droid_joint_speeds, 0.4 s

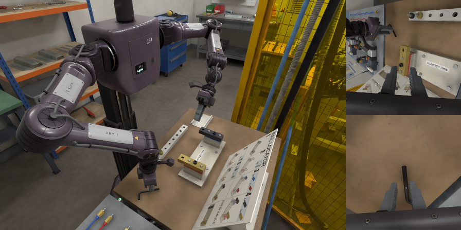R joints 82 60 -125 116 -52 -20 -83, 327 -254 38, 0 1 -100, 69 -72 -1, 22. L joints 85 63 -105 125 -36 10 -29, 378 51 223, 1 -71 -70, -1 70 -71, 22. Torso joints 870. Base. Camera 657 -591 772, -43 67 -61, 84 54 0

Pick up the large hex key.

[-0.08, -0.04, -0.02, -0.11, 0.10, -0.02, -0.09, 0.80, 0.00, 0.00, 0.00, 0.00, 0.00, 0.00, 0.00, 0.80, 0.000, 0.000, 0.000, 0.000]
